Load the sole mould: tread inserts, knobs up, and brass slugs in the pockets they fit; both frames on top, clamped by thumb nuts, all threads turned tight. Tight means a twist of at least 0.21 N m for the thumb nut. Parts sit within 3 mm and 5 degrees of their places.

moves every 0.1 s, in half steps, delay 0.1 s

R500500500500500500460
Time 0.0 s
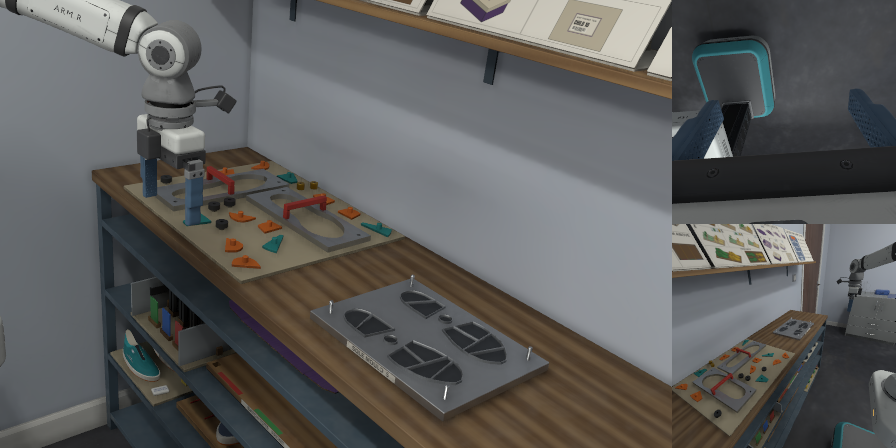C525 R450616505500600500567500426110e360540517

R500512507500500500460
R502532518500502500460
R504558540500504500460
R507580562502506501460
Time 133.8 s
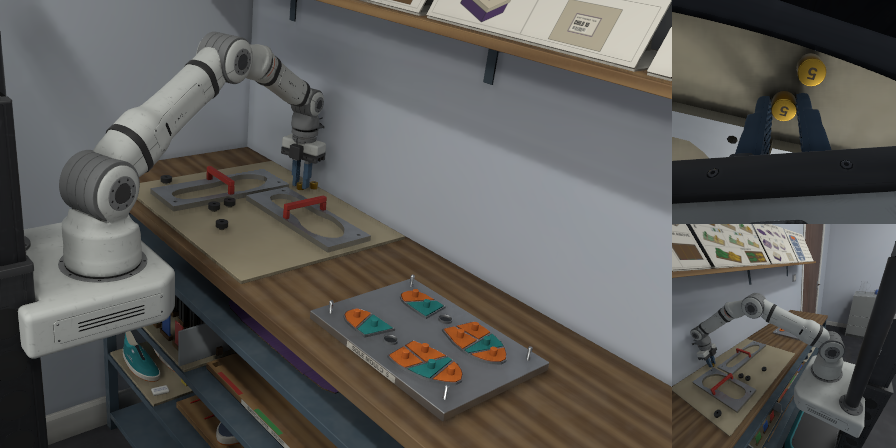C525 R494689723500600500585500448021e451591650

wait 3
R498474499
R500448493500504500500
R508420468500520500500
R517416435500538500500
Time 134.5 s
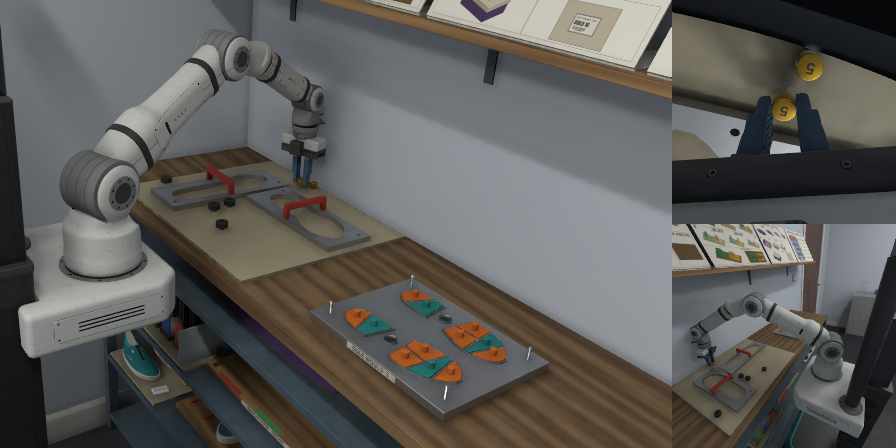C525 R494684722500600500585500447020e450588649

R525430403500552500500
R527452380500562500500
R529476370499566502500
R531488366499566502500
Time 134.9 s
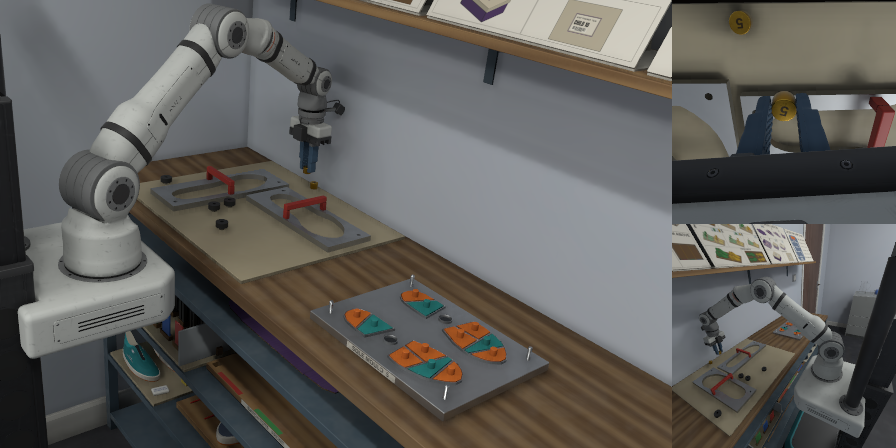C525 R499670705500600501563500422020e450573636

R532496365497566501500
R532498365498566499500
R532498365498566499500
R531498366500566500500
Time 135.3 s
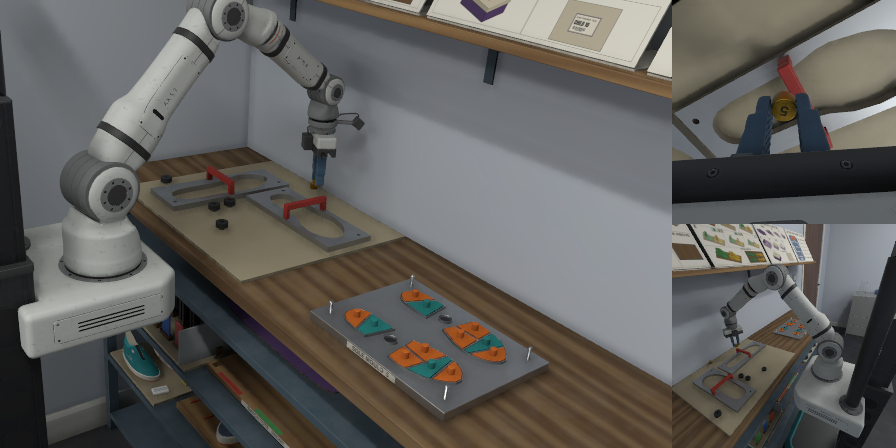C525 R506669678500600500521500402020e450562621

R533498367499566502500
R531500366497566501500
R532500365498566499500
R532500365498566499500
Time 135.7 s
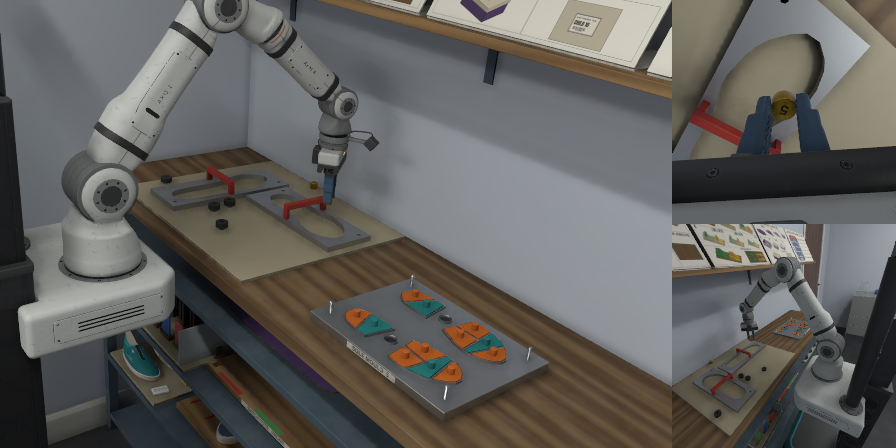C525 R513669651500600501475500403020e451556607

R534498366500566500500
R533500367499566502500
R533500367497566501500
R531498366498566499500
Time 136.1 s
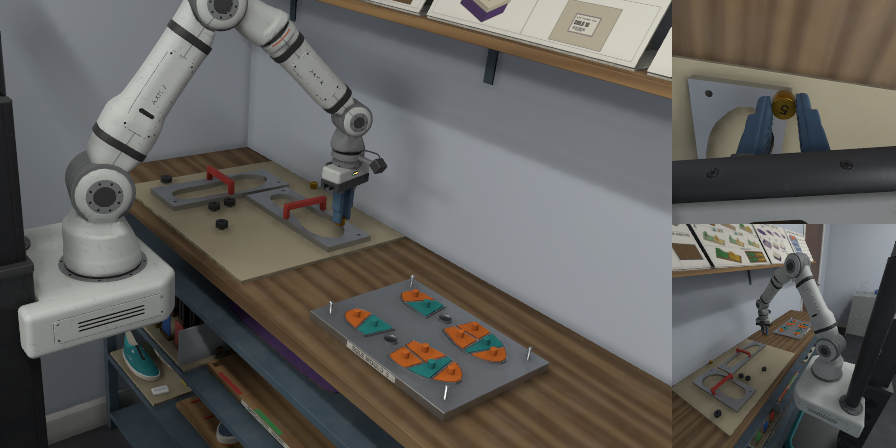C525 R521669621499600501429500429020e454553592

R531500366498566499500
R532500365498566499500
R534500366497566501500
R534500366499566502500
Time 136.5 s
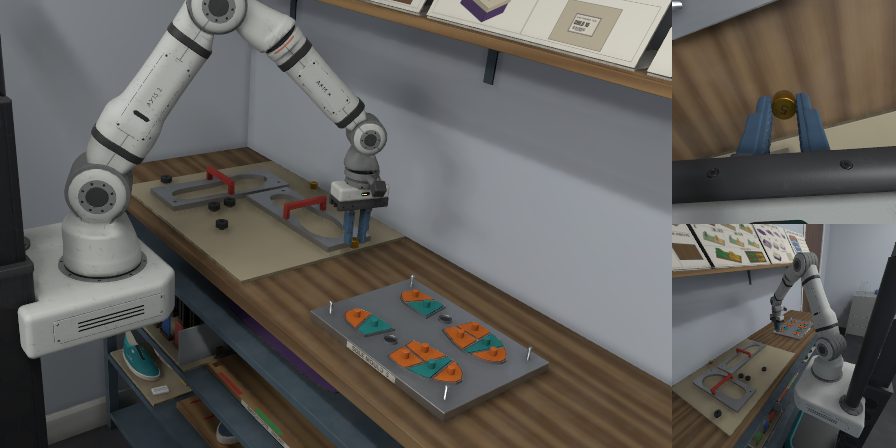C525 R527669597500600501407500463020e455553584

R534500366500566500500
R534500366498566499500
R535504368498566499500
R535510368497564501500
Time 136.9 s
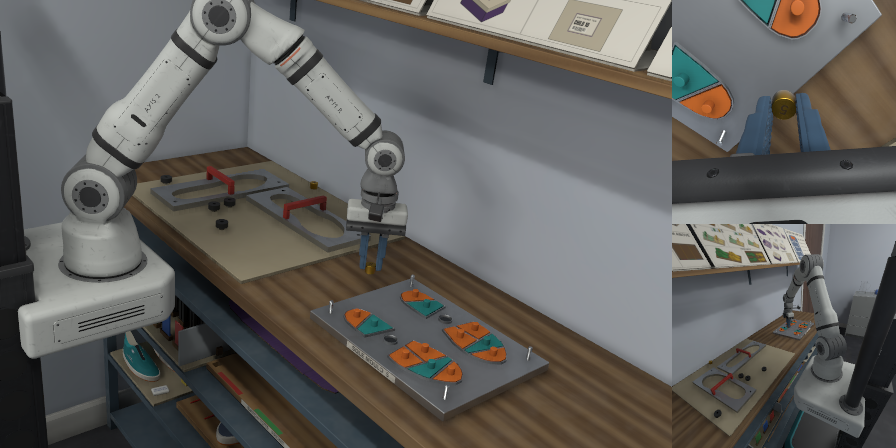C525 R534669570500600501400500509020e460555572

R533522372499558502500
R530532384498548499500
R520542418498528499500
R511544455498510499500
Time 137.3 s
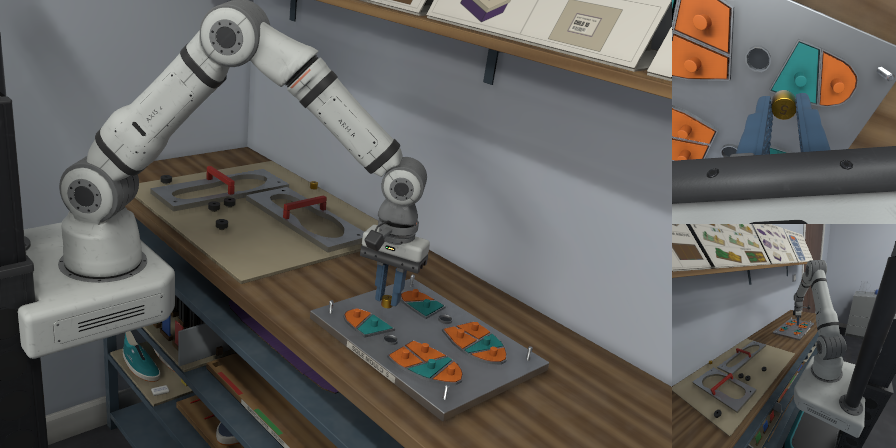C525 R541673544500600501412499548020e467561560

R505530484
hold
hold
R500498500
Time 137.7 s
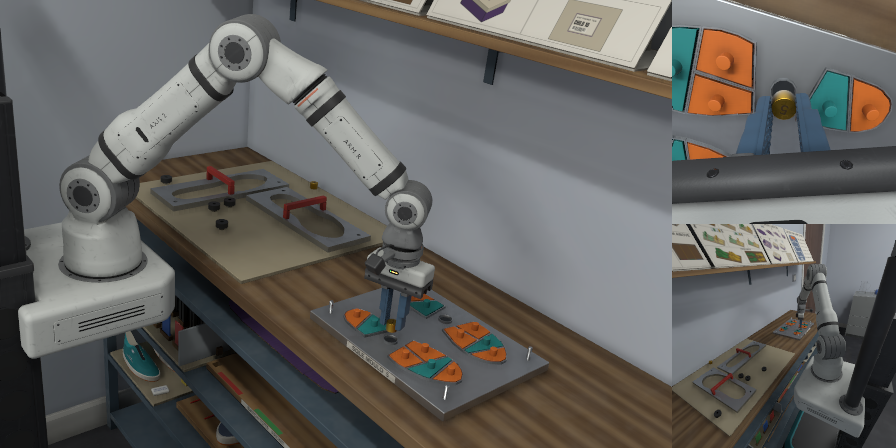C525 R543679538500600500415500552020e470565557

hold
R501506498500496500500
R501518498500486500500
R501526498500484500500
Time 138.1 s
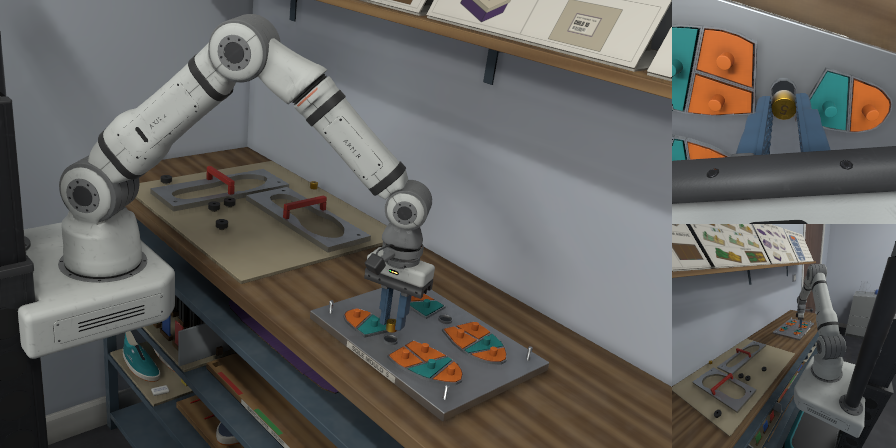C525 R543679538500600500414500551020e470565557

R500526500500490500500
R500520500
R500516500
R500512500
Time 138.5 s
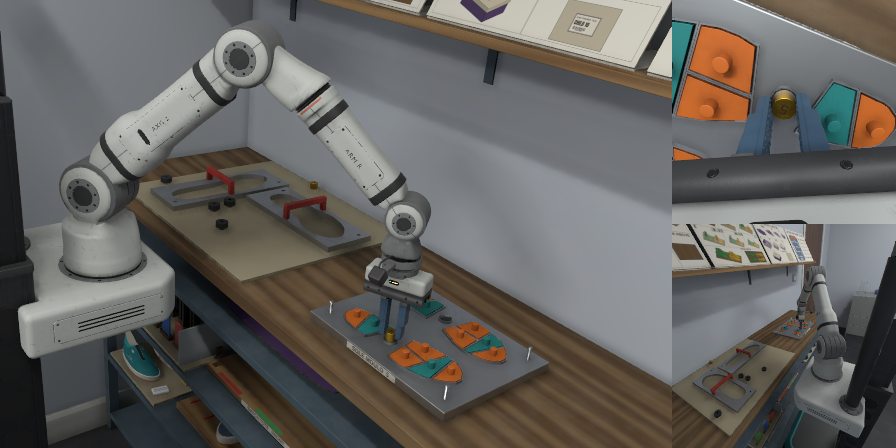C525 R543684538500600500411500545020e473568556

hold
hold
R500506500500500500510
R500506500500500500509
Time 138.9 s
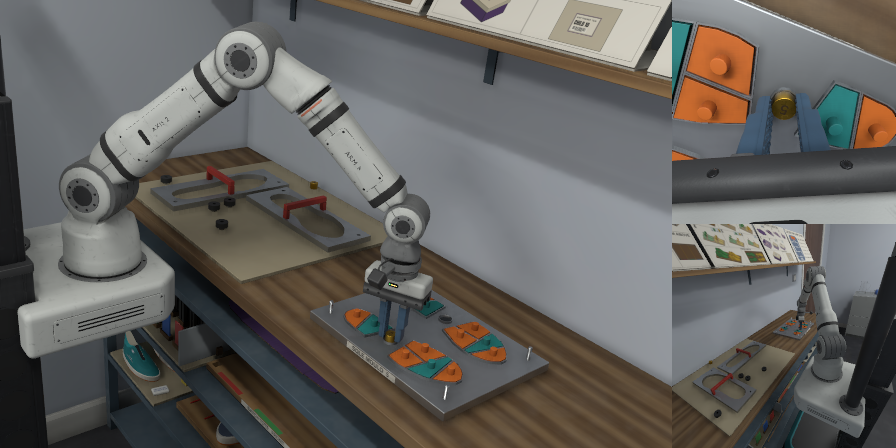C525 R543685538500600500411500545020e473568556

hold
hold
hold
hold
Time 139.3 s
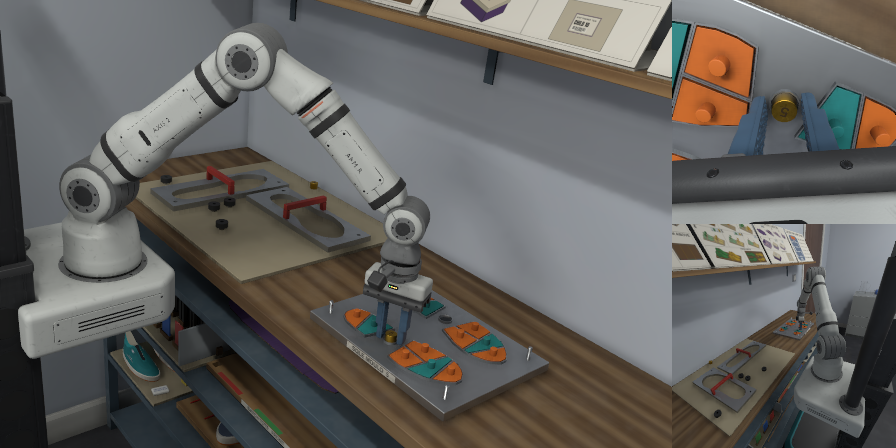C525 R543686538500600500411500545029e473568556

hold
R500476500
R499452506500498500507
R493432531500488500500
R486428560499476502500
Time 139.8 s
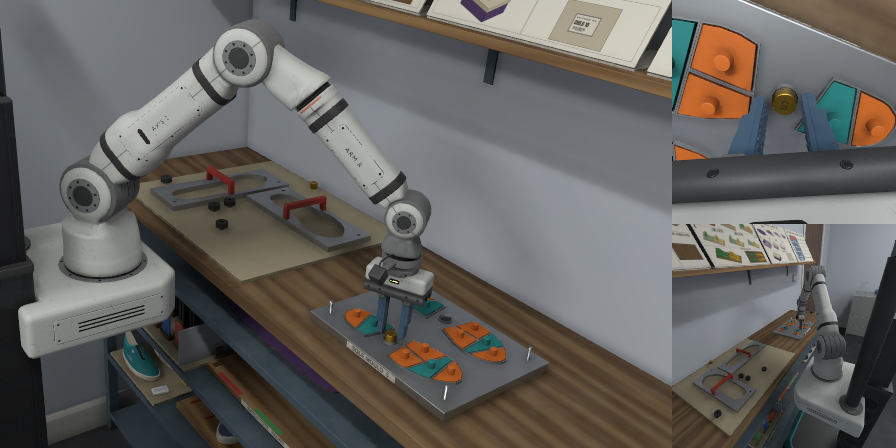C525 R543680539500600500410500544030e470564558

R482440593497462501500
R479460614497450501500
R474478625494444501500
R476488626493442503500
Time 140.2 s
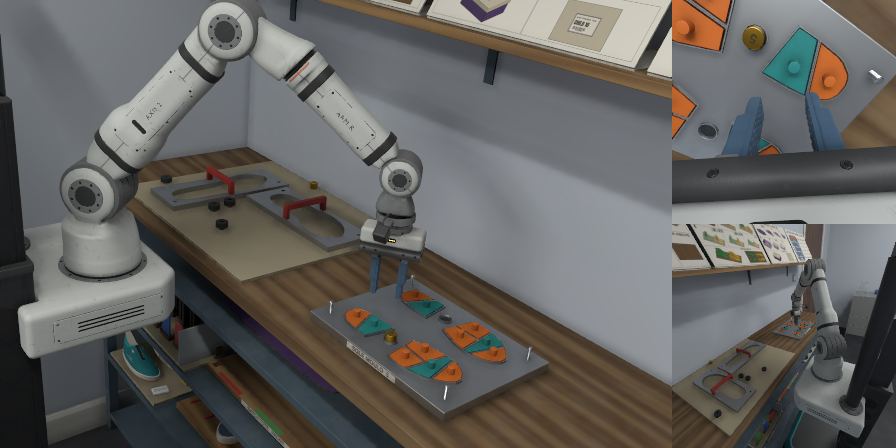C525 R539670555500600498402501522036e464558566

R475496628493442500500
R475500628493442500500
R473500627491442499500
R473500627489444498500
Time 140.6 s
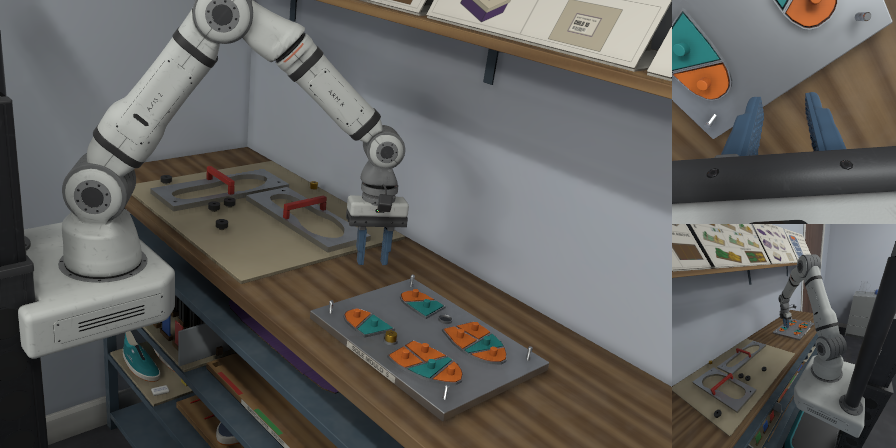C525 R534669581502600493402500481036e459554579

R476500626492444495500
R475498628492442495500
R476498626490442494500
R475500628491442492500
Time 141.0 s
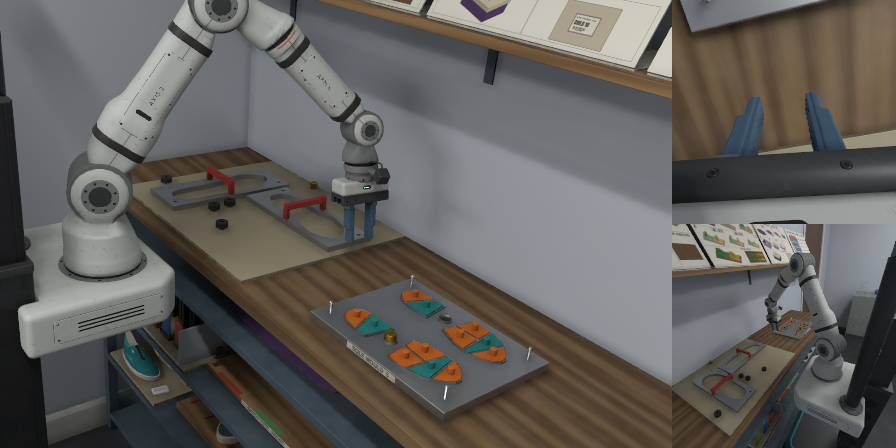C525 R528669606509599488417500444036e454553591

R475502628494442491500
R474500625494444491500
R476500626496444491500
R476500626496442491500
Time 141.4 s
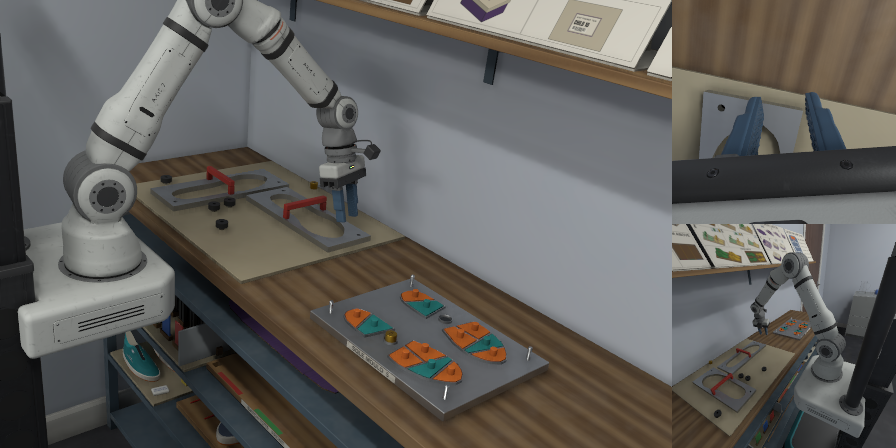C525 R522669632520597487446500416036e449553602

R476500626498442492500
R475498628498442492500
R475498628501442491500
R474500625501442494500
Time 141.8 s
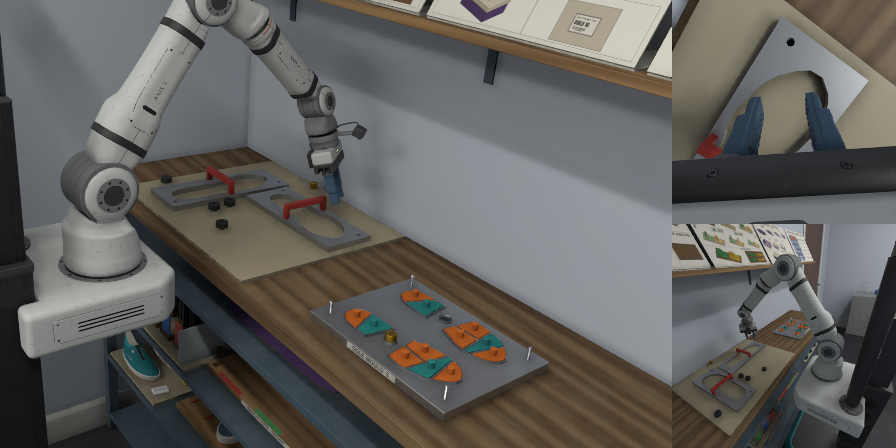C525 R517668658530595495484500401036e446555612

R476500626503442495500
R477500627502442497500
R475500628501442498500
R475502628500444500500
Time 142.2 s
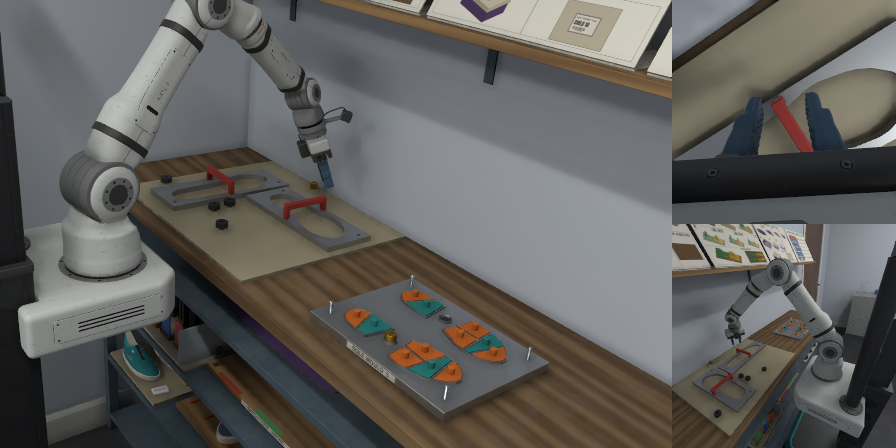C525 R511669684533594508525500403036e444558621

R476508626502444501500
R477516624502442501500
R478532616503444499500
R480546601503450499500
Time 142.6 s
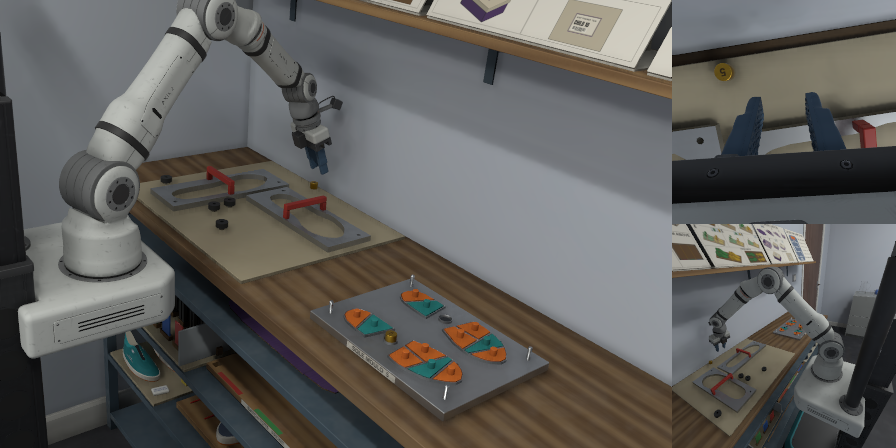C525 R505670709527594520561499420036e445566632

R489554566502466501500
R496548533502482501500
R499530509
hold
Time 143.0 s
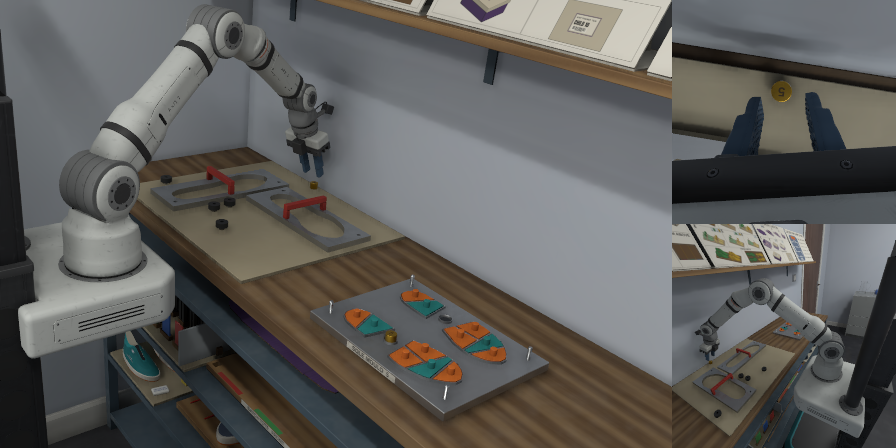C525 R502680724521594527579500439036e447576641

hold
R501498498500500500500
hold
R503506502
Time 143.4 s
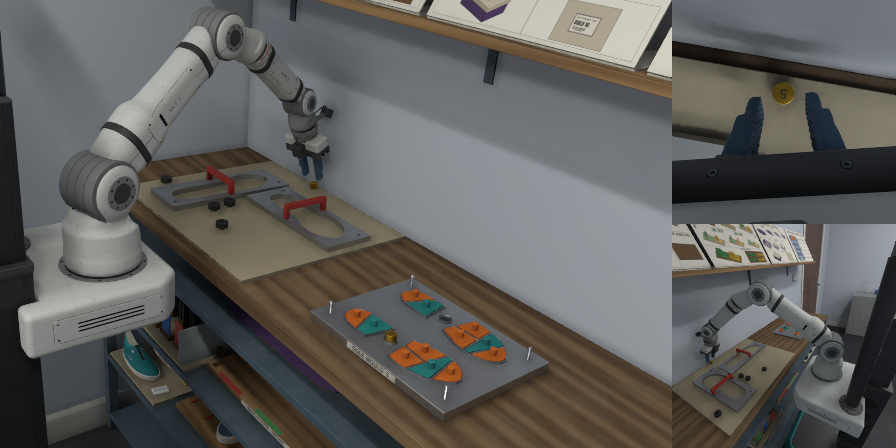C525 R502681724521594527579500439036e448577641

R508520510
R510532511
R506534509
R502522501
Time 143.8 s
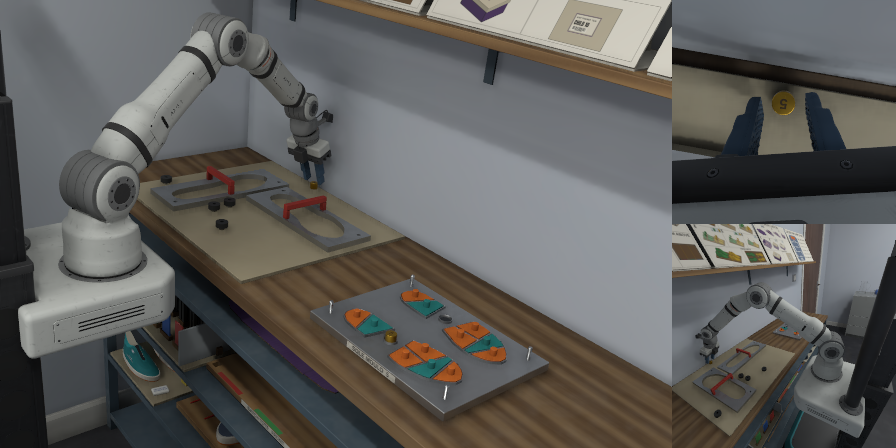C525 R503686726521594527579500439036e449580643

hold
hold
R500500500
R500500500500500500464
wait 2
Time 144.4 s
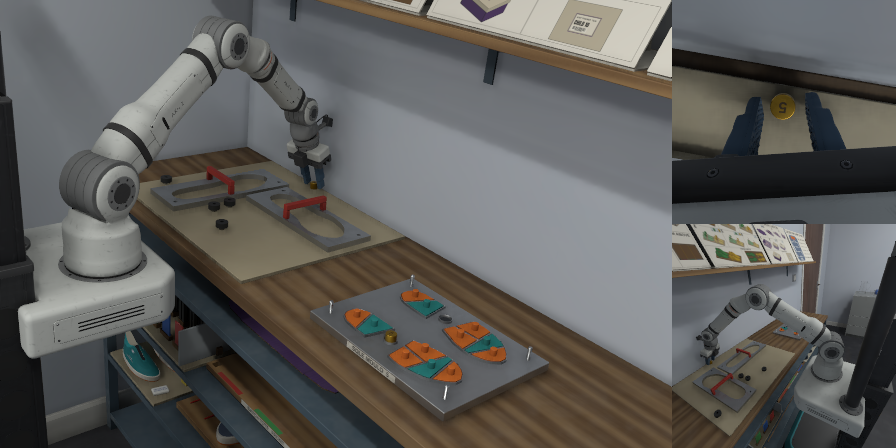C525 R503688726521594527579500439036e450582644

hold
hold
hold
hold
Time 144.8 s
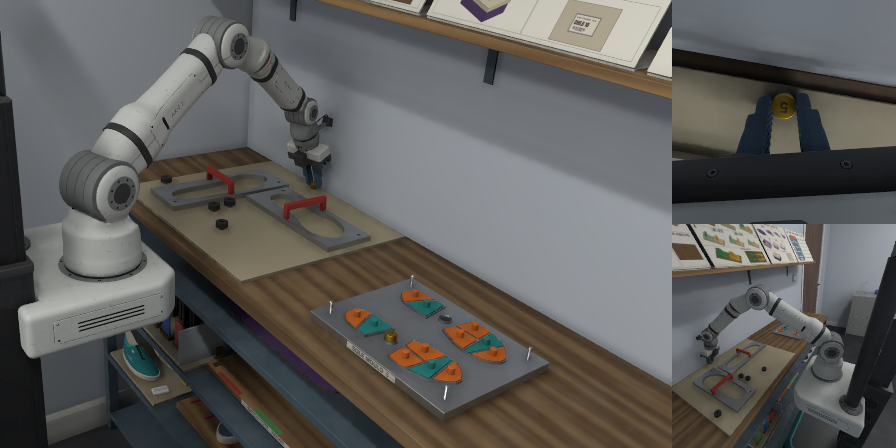C525 R503688726521594527579500439020e450582644

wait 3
R500476500
R501450494500502500500
R510424473500518500500
R519418446500536500500
R532430419500552500500
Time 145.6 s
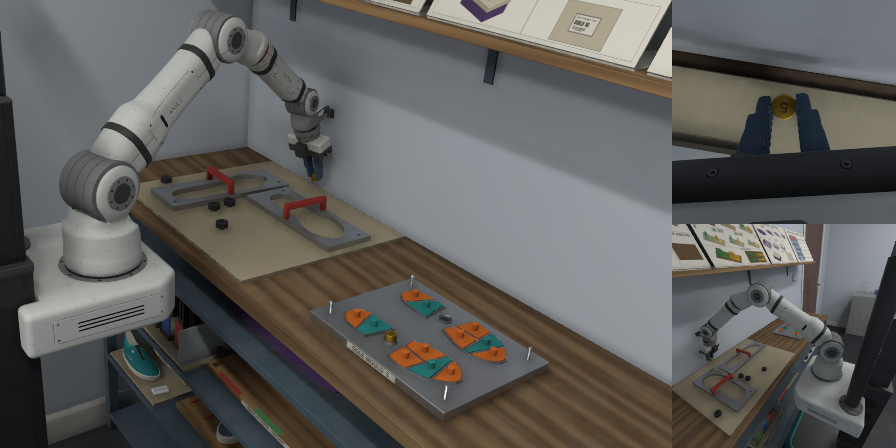C525 R504679724522594526577500436020e448577641

R538450397500562500500
R545474382497568501500
R547486379497570501500
R548494377498570499500
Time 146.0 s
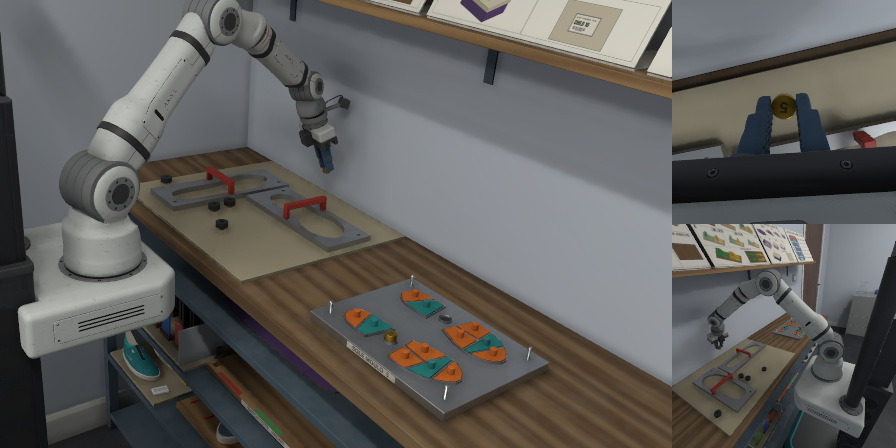C525 R512668705530594516545501411020e447567631

R547498376500570500500
R547500376500568500500
R547502379497568501500
R547500379497570501500
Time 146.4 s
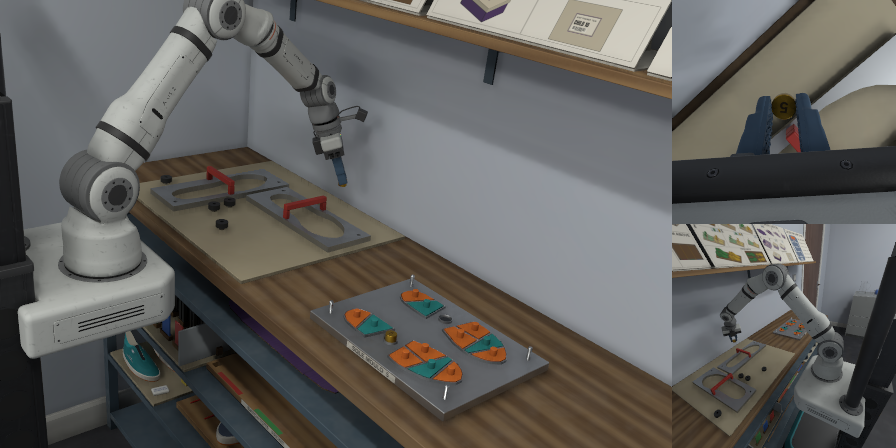C525 R522668681534594500498501400020e449562623

R547500379498570499500
R548500377500568500500
R548502377500568500500
R547500379500568500500
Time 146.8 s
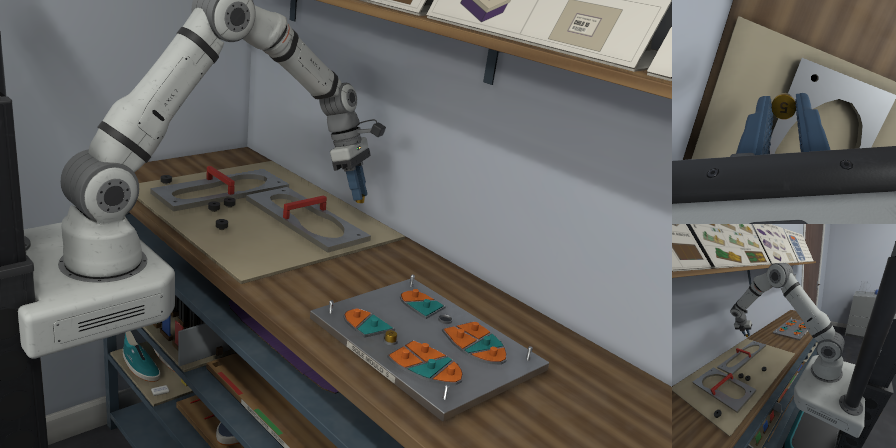C525 R532668656530594484452501412020e455562616

R547500379497568501500
R547498379497568501500
R547500379498570499500
R547500379500568500500
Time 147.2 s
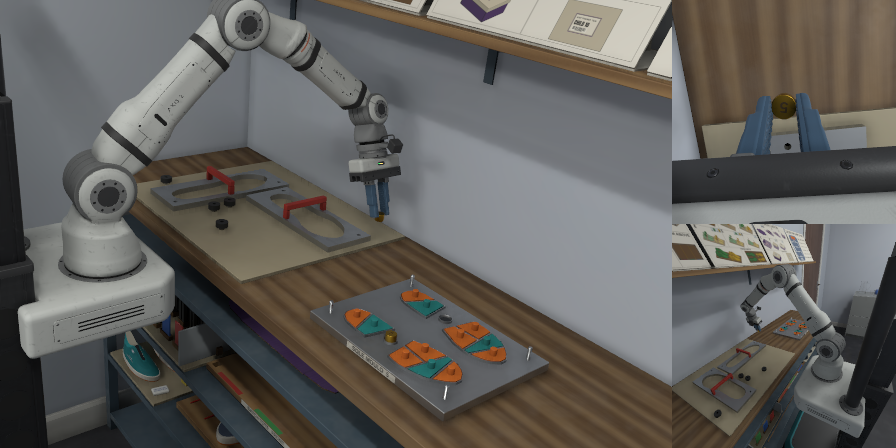C525 R543668632519594472417500445020e463564608

R547498379500568500500
R547500379500568500500
R547500379498568499500
R547500379498568499500
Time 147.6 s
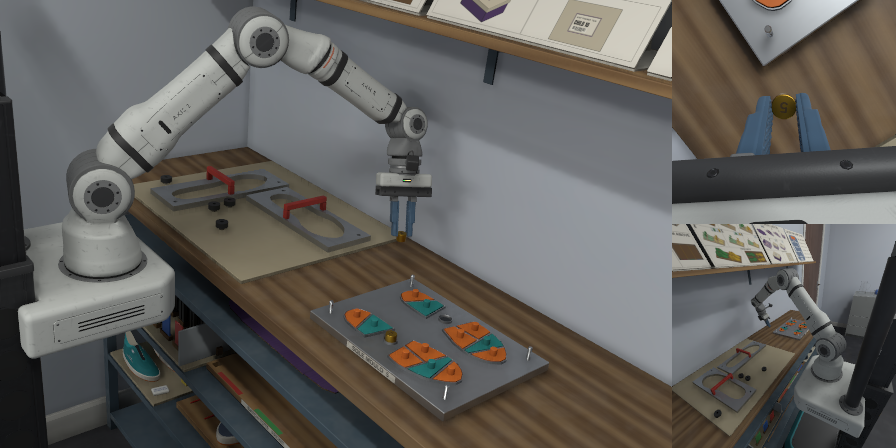C525 R553668607503594467400500490020e473570599

R547500379498568499500
R547504379500568500500
R547510379500566500500
R546524385500558500500
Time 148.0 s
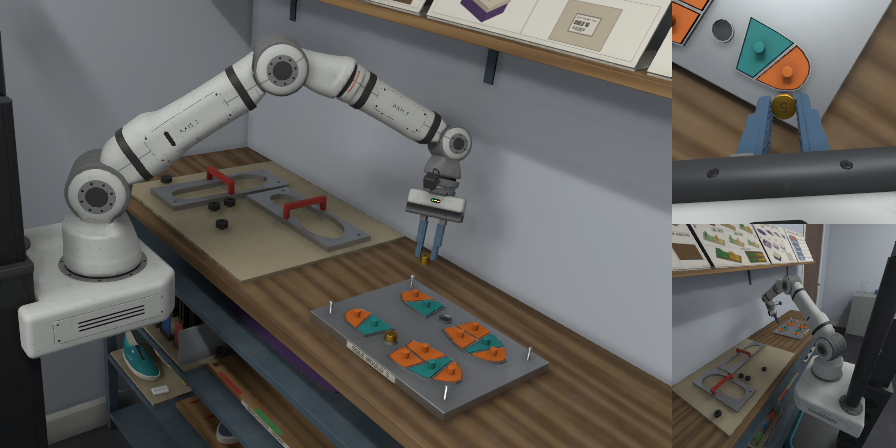C525 R563668583487594469407500538020e485580587

R540534398499546502500
R527542430497526501500
R514542462498510499500
R504526486
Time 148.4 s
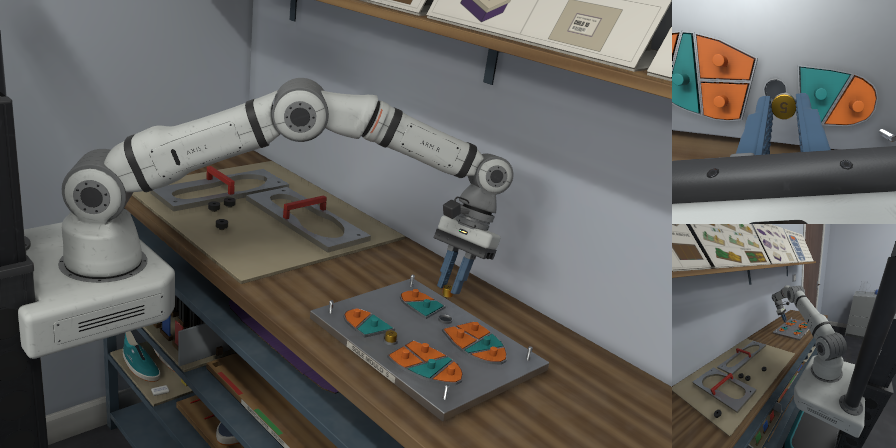C525 R571674563477594475425499566020e495596575

R500510496
hold
hold
hold
hold
